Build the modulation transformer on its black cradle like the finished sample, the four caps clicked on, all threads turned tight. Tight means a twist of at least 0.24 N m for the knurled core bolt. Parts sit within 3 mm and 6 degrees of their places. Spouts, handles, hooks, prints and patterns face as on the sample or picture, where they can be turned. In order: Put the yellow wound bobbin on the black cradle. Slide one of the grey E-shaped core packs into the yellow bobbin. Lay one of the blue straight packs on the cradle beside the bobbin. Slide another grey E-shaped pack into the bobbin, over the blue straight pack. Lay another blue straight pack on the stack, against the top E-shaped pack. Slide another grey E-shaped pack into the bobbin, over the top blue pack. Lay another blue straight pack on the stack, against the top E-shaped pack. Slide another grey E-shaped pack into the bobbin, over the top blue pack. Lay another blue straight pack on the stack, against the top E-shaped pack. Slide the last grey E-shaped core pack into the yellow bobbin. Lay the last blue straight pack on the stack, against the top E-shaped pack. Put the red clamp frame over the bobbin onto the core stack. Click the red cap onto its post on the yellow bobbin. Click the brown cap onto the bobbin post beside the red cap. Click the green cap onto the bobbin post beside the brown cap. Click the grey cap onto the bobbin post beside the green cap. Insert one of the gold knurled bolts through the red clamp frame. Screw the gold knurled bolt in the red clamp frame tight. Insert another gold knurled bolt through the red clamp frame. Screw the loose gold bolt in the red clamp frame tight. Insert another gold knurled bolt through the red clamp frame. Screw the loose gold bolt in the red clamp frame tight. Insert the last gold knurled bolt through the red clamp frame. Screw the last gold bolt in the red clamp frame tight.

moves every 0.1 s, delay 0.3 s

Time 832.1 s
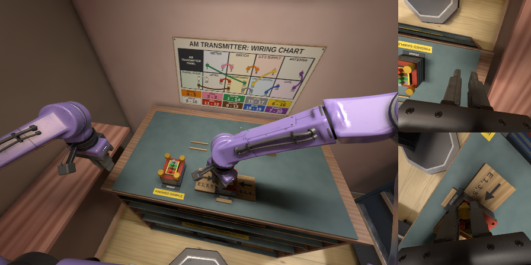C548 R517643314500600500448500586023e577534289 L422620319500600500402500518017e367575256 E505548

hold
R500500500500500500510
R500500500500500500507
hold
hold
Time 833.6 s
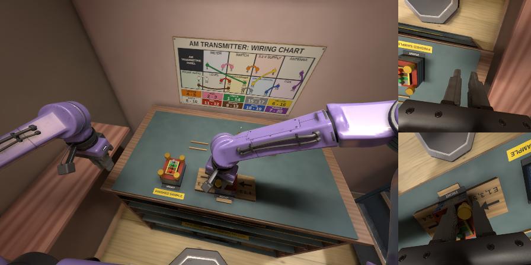C548 R517643314500600500405500532030e583541291 L422619319500600500402500518017e367575256 E505548

R501500500500425500500e515526504
R501500500500424500500e512527504
R500500500500424500500
R500500500500424500500e510526503
R500500500500425500500
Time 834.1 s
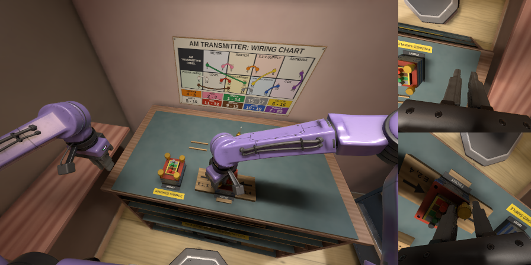C548 R517643314500600500424500435030e590551293 L422619319500600500402500518017e367575256 E505548

R500500500500425500500e510524501
R500500500500425500500
R500500500501425500500e508523500
R500500500501424500500
R500501500500424500500e506524500
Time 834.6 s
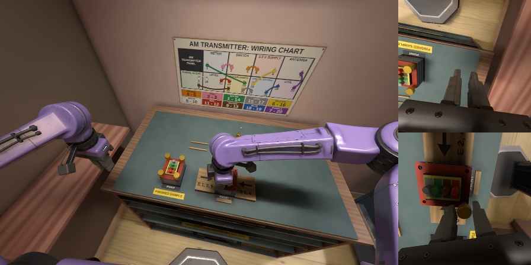C548 R517643314500600500518500402030e595561294 L422620319500600500402500518017e367575256 E505548

R500500500500424500500
R500501500500425500500e506523499
R500500500500425500500
R500500500500425500500e502523499
R500500500500424500500
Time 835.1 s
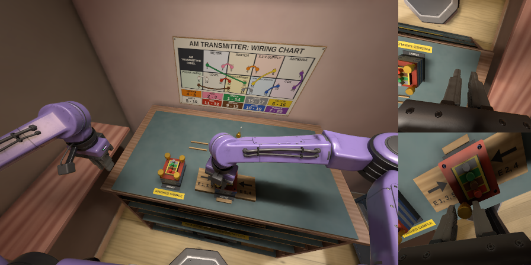C548 R517643314500600500590500456030e597570294 L422619319500600500402500518017e367575256 E505548

R500500500500424500500e503522498
R500500500500428500470
R500500500500448500500
R500500500500470500500
hold
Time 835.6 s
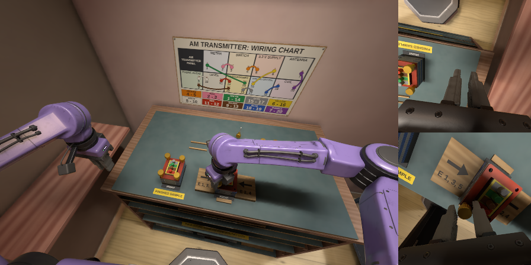C548 R517643314500600500578500563030e598578294 L422619319500600500402500518017e367575256 E505548

R500500500500501500500
R500500500500525500500e501496500
R500500500500549500500
R500500500500569500500e500485501
R500500500500578500500
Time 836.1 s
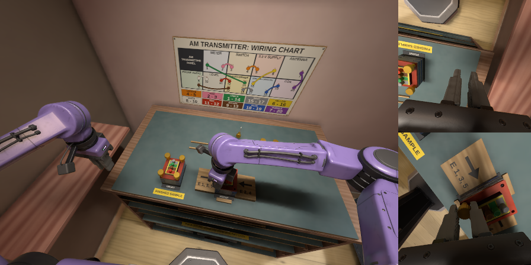C548 R517643315500600500552500586023e598581294 L422619319500600500402500518017e367575256 E505548

R500500499500581500500e498481501
R500500499500582500500
R500500499500582500500e496479501
R500500499500581500500
R500500499500581500500e496479500
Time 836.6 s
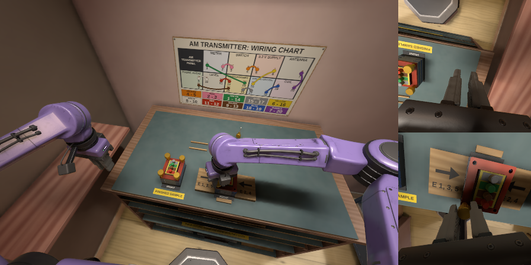C548 R517643315500600500600500509023e598575294 L422619319500600500402500518017e367575256 E505548

R500500500500581500500
R500500500500582500500e495479499
R500500500500582500500
R500500500500582500500e491477499
R500500500500581500500e489476499
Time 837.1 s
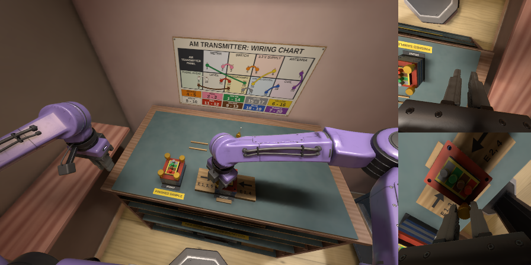C548 R518643314500600500552500414023e596566294 L422620319500600500402500518017e367575256 E505548

R500500500500581500500e489476498
R500500500500582500500e486475498
R500500500500582500500
R500500500500582500500e484472496
R500500500500582500500e482473496
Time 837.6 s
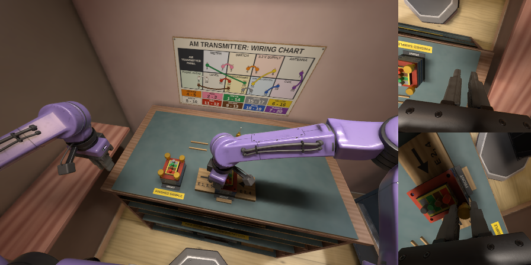C548 R518643314500600500445500416023e593557294 L422619319500600500402500518017e367575256 E505548

R500500500500581500500
R500500500500581500500e479472494
R500500500500581500500
R500500500500582500500e475472491
R500500500500578500500
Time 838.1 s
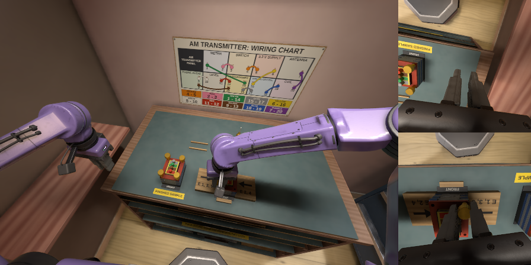C548 R517643314500600500400500502023e587546292 L422619319500600500402500518017e367575256 E505548

R501500500500557500500
R501500500500532500500
hold
hold
R501500500500501500500
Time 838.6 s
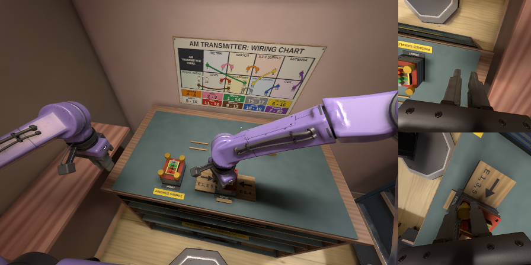C548 R517643314500600500458500591023e577534289 L422619319500600500402500518017e367575256 E505548

hold
hold
R501500500500500500510
R501500500500500500507
hold
hold
